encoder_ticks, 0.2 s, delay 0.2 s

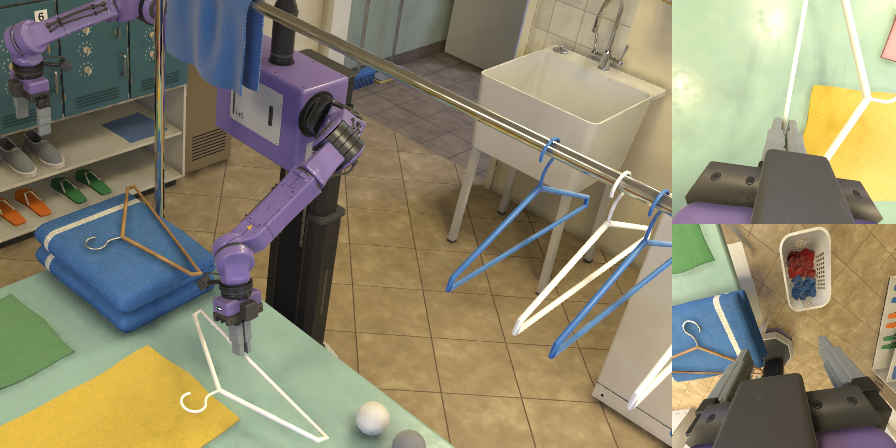R joints 137 1 1 57 28 -96 30, 625 -246 321, 0 0 -100, 0 -100 0, 94. L joints 122 41 19 70 -47 -67 120, 589 506 109, 7 29 -95, 100 0 8, 8. Torso joints 831. Camera 1505 1490 1335, -64 -54 -55, -70 71 11
3605,2057,2063,2691,2363,954,2387,94,3436,2514,2265,2847,1514,1291,3419,8,831

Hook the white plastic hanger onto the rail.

3605,2056,2063,2692,2362,954,2387,94,3446,2613,2409,2784,1598,1297,3179,0,831
